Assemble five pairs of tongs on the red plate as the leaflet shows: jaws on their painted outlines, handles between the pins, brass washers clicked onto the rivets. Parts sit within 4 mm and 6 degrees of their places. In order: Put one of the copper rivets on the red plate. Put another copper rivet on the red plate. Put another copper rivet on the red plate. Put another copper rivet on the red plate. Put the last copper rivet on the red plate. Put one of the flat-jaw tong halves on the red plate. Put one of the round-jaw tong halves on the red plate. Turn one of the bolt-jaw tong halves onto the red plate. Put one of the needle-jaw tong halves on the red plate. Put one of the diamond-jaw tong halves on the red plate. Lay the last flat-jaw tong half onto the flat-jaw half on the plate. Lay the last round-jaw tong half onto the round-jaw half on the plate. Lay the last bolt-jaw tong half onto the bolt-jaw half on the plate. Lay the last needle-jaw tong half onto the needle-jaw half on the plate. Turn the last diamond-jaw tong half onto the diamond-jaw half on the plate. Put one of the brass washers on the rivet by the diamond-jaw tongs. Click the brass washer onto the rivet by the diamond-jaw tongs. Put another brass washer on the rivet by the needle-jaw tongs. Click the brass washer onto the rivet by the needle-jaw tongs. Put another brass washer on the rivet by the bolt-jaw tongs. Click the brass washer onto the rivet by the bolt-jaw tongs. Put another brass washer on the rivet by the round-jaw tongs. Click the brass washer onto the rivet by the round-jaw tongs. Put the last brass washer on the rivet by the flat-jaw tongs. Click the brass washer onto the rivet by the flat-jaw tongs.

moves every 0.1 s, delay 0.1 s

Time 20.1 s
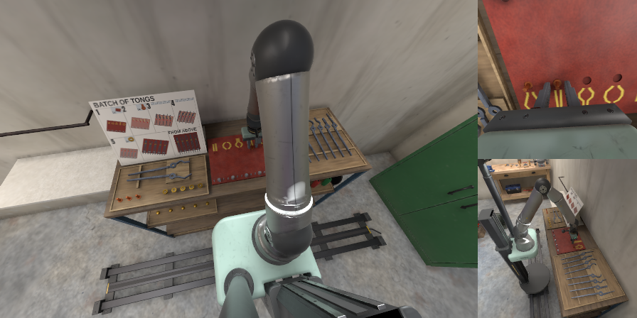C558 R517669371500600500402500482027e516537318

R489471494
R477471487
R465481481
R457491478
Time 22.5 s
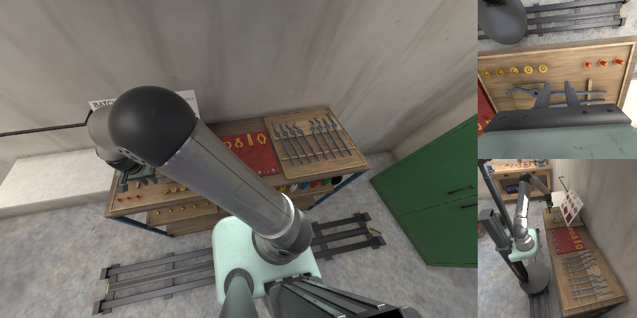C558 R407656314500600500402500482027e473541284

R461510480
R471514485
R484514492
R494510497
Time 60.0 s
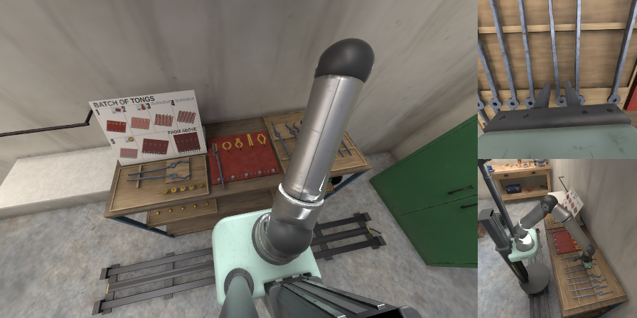C558 R588666386500600500403500476028e551547329

R501506500
hold
R500501500
R499500500500500500472
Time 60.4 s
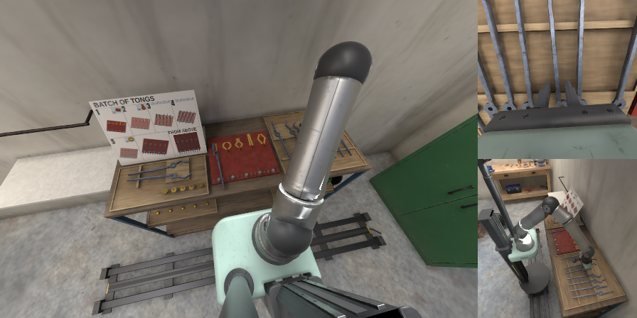C558 R588669386500600500403500476028e551549330

hold
R500500500
hold
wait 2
R500493499
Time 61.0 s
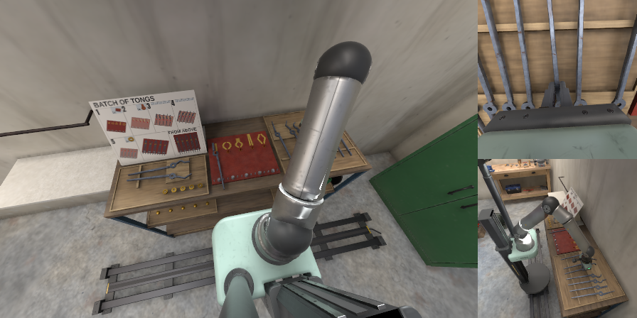C558 R588669386500600500403500476009e551549330

R498484499
R487476496
R473472492
R460479487
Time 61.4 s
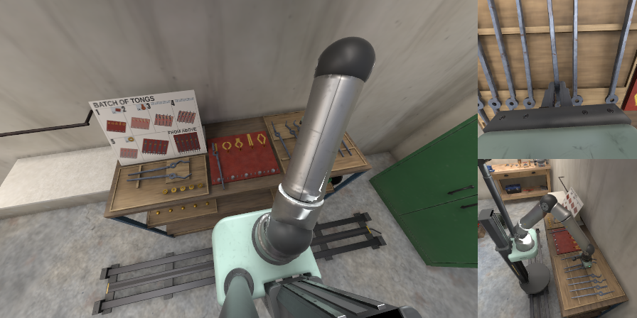C558 R586663385500600500403500476009e549545327

R452491484
R449498483
R449499483
R449499483e475489485
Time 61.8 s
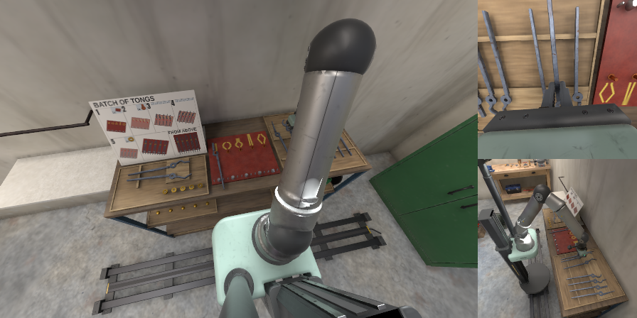C558 R566658378501600500403501476009e538536318

R448499483e475490485
R448499483
R449500483
R449500483
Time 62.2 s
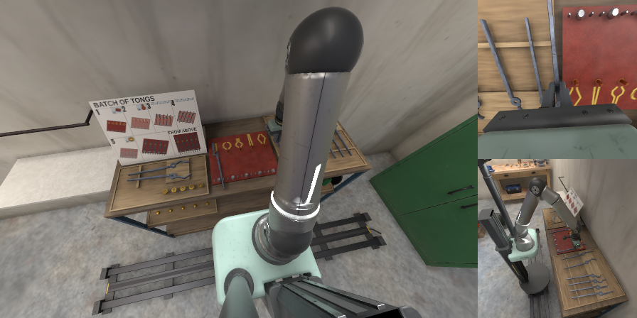C558 R540658370501600500403501476009e526531310

R449499483
R449499483
R449500483
R449500483
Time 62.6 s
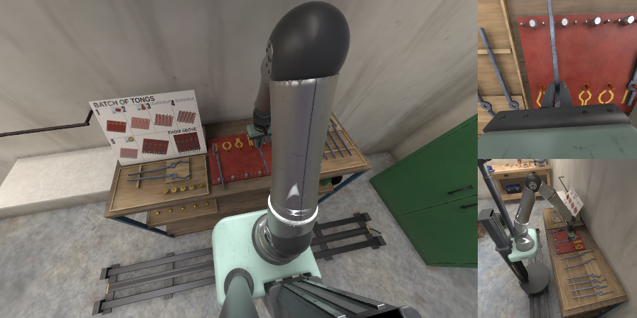C558 R517658362500600500403500476009e518529304

R449501483
R452505484
R458510486
R473512491
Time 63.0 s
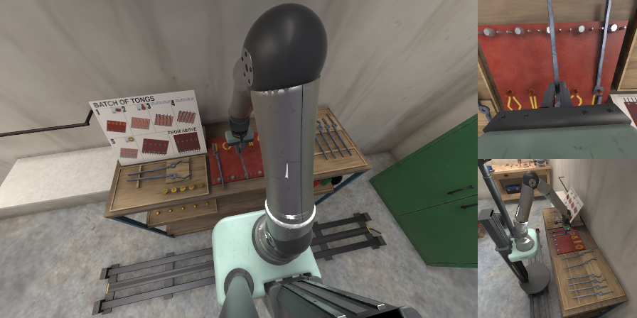C558 R498659356500600500403500476009e511529302

R488512496
R496507499
hold
hold
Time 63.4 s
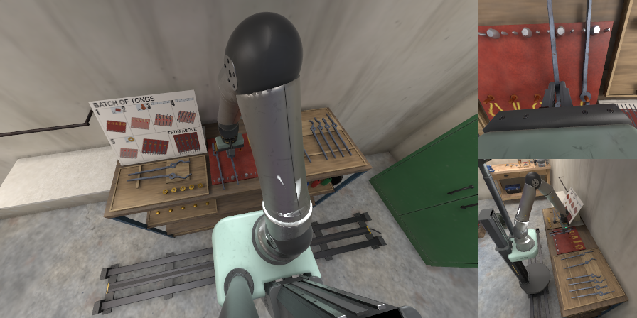C558 R490664353500600500403500476009e507531304

hold
R500503500
R500507499
R500508500
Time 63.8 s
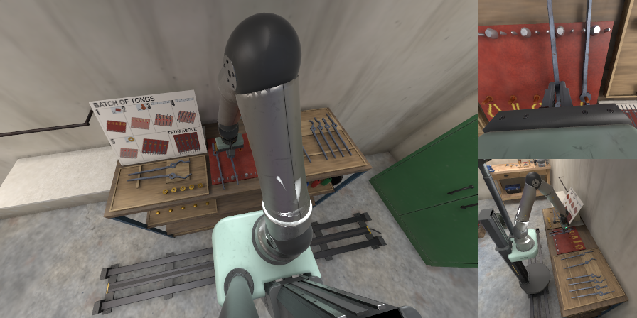C558 R490665353500600500403500476009e507531304

R500506500
R500507500
R500509500
R500509500
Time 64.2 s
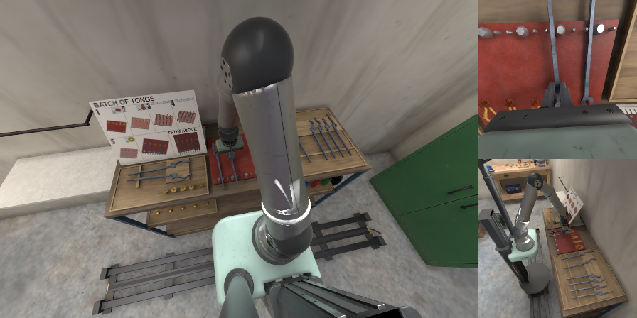C558 R490669353500600500403500476009e505534307

R500507500
R500505500
R500502500
hold
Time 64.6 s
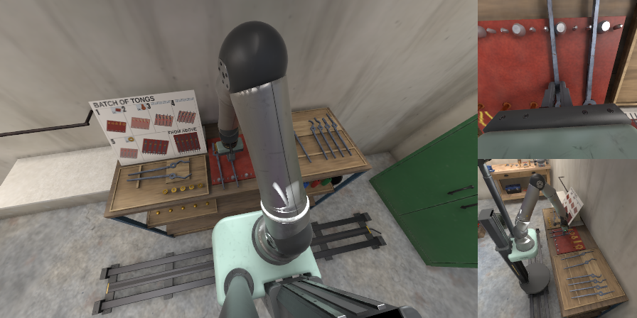C558 R490671353500600500403500476009e504535309

hold
R500500500500500500519
hold
hold
hold
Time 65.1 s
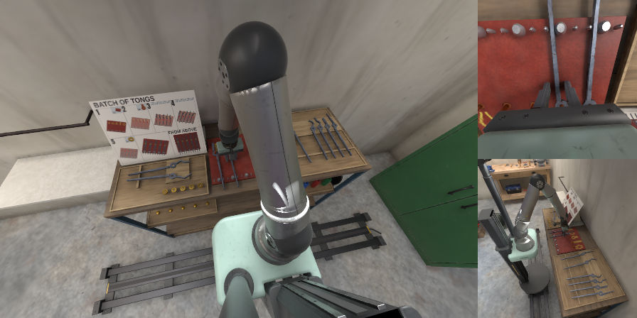C558 R490671353500600500403500476028e504535309

R500496500
R500490500
R495481499
R485471497
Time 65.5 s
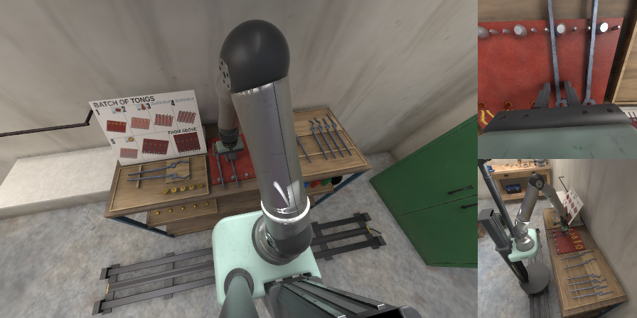C558 R490669353500600500403500476028e505534308

R480472497500504500500
R480483497500510500500
R481493497500515500500
R481497497500517500500
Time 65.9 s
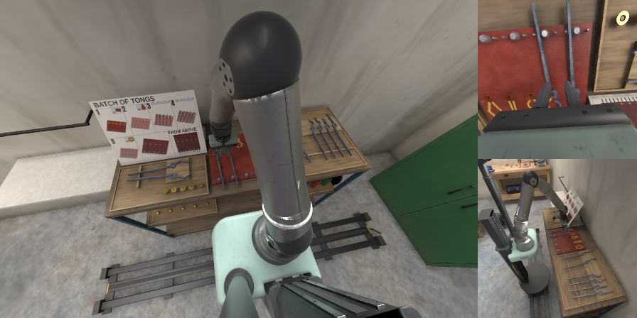C558 R482659352500600500401500483028e505530300

R478499496500518500500
R472500495500518500500
R469500495500518500500
R468500495500518500500
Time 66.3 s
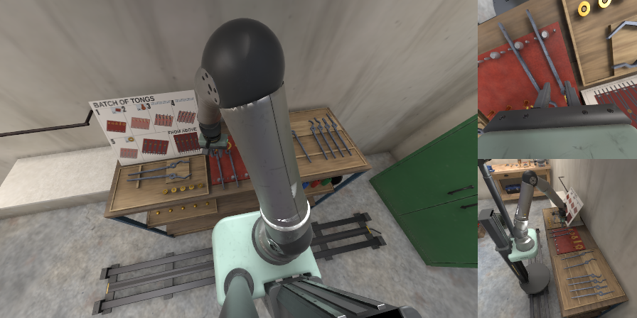C558 R472658350500600500401500511028e499531297

R468500495500518500500
R468500494500517500500e479507492
R468500494500517500500
R467500494501518500500
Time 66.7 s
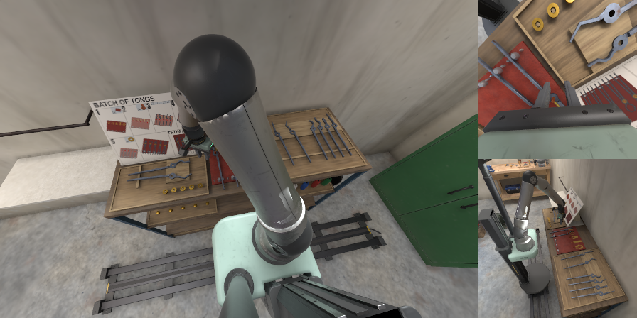C558 R458658348500600500407500537028e490534295

R468500495501518500500
R468500495500518500500
R467500495500518501500
R468501494500518501500
